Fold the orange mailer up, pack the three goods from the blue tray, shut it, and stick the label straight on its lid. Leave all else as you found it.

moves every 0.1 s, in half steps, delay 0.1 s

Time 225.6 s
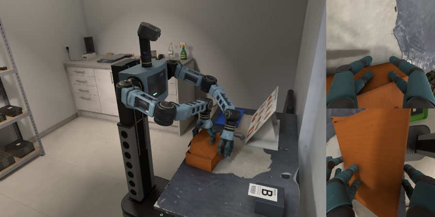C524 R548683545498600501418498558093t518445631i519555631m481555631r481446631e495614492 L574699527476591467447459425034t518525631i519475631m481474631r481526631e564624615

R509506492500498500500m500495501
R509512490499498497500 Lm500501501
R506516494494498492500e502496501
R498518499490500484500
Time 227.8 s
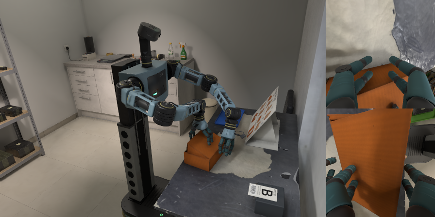C524 R542684549507600496418508556098t518442631i519557631m481557631r481442631e494613491 L576692527477592467448460425034t518525631i519475631m481474631r481525631e567620617

R431488546506500508500t501500500 L528406591502496482500
R452526533508500513500t500499500 L528422618503498478500e532440617
R476548516508500513500 L526434632504498474500e521442632
R489552507 L522440637506498475500e508444635
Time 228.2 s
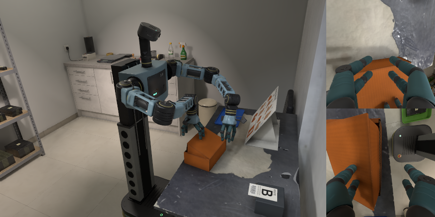C524 R532684556502600499417502556099t519442631i519557631m481557631r481442631e493614491 L581676544490594467445467423034t518525631i519475631m481474631r481525631e573610636

R493548502t500501500r500501500 L511442640505496472500
R497540501 L500442640503494470500
R497530501t500501500r500500499 L483444641500492466500
L473444640498490466500
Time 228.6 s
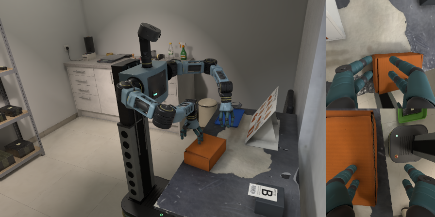C524 R531690556500600500417500556098t519443631i519557631m481557631r481443631e493618492 L583667563505595468443476422034t518525631i519475631m481474631r481525631e571603659

R498506499 L465446640496488465500
L462448635496488467500
L469464599500492475500
L483480555
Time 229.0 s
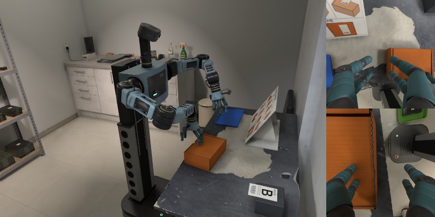C524 R531692556500600500417501556098t519443631i519557631m481557631r481443631e493619492 L579659586525591466444485419034t518525631i519475631m481474631r481525632e558601683

L492494518
hold
hold
L498498499500500500500
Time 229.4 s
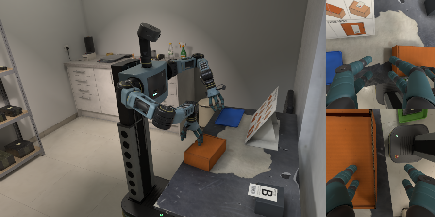C524 R531692556500600500417500556097t519443631i519557631m481557631r481443631e493619492 L578657590529590467444488418034t518525631i519475631m481474631r481525632e557601684

R496484499e502488501
R496448499e502470494 L498498499
R496420486498490499500t500499500
R492414464492470498500
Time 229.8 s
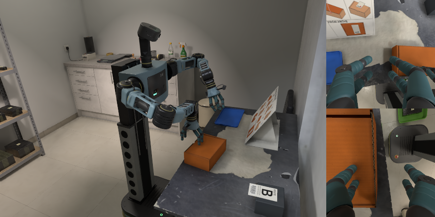C524 R531687556500600500417500556098t519443631i519557631m481557631r481443631e493615491 L578657590529590467444488418034t518525631i519475631m481474631r481525632e557601684

R488426438485448493500
R485442416480432490500
R482454402479422487500
R482458396477418486500
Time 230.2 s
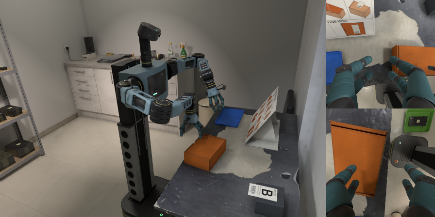C524 R530676546506600493405508530099t519442631i519557631m481557631r481443631e487606484 L578657590529590467444488418034t518525631i519475631m481474631r481525632e557601685

R480460395476416488500
R480460395474416488500
R480462395476416488500
R482460396477416486500e377466457
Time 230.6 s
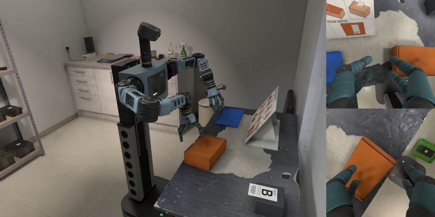C524 R527669529519597486403516482099t519442631i519557631m481557631r481443631e471599474 L578657590529590467444488418034t518525631i519475631m481474631r481525632e557601685

R481460393477416486500
R481460393475416486500
R481460393475416486500
R483462394475416486500
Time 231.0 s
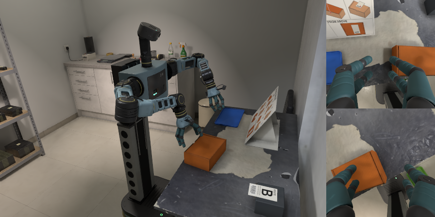C524 R525663511533593486424518438099t519442631i519557631m481557631r481443631e447597469 L578657590529590467444488418034t518525631i519475631m481474631r481525632e557601685

R484466409478428489500
R489478442485452493500
R494488473
R498496493496492499500 L499500502
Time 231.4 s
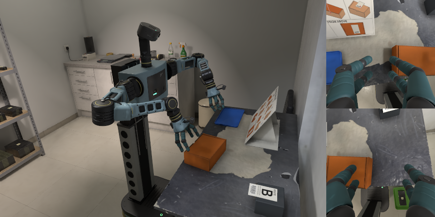C524 R523658498543590491453513413099t519442631i519557631m481557631r481443631e430598471 L577657590529590467444488418034t518525631i519475631m481474631r481525632e557601684

hold
hold
R527506475520516490500t500505500i500496500m500495500r500506501
R555514446540530479500t500512500i500489500m500488500r500513501
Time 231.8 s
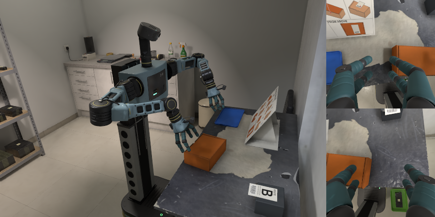C524 R523657497543590491455513412098t519442631i519557631m481557631r481443631e430599471 L578657590529590467444488418034t518525631i519475631m481474631r481525631e557601684

R580520420558540470500t500512500i500489500m500488500r500513501
R587520410561544467500t500512500i500489500m500488500r500512500
R590518407563546465500t500512500i500489500m500488500r500511500
R589518409563548465500t500512500i500489500m500488500r500511500e536512492
